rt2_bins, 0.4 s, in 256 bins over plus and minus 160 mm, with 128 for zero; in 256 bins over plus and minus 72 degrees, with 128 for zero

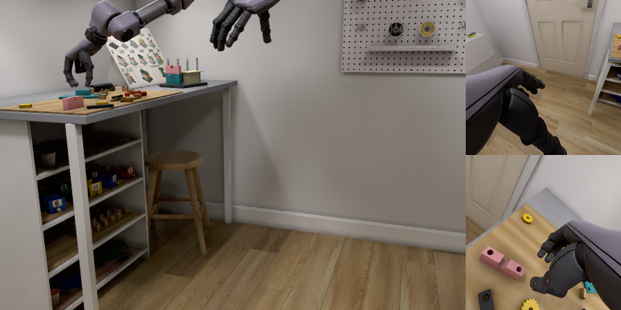R 286 -458 880, 0 -1 -100, 58 -82 0, 34, tips 15 22 125, 23 71 125, 5 72 125, -11 40 66, -27 38 60. L 160 200 1003, -11 -41 -91, -98 21 3, 96, tips 15 12 123, 26 -105 124, 5 -106 125, -16 -106 122, -40 -102 103. Base. Camera 752 965 998, -58 -78 -24, -80 60 -1

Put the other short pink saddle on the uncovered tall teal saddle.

0 128 128 128 128 128 128 163 128 128 128 128 128 128 128 128 128 128 128 128 128 128 128 128 128 128 128 128 128 0 128 128 128 128 128 128 128 128 128 128 128 128 128 128 128 136 139 132
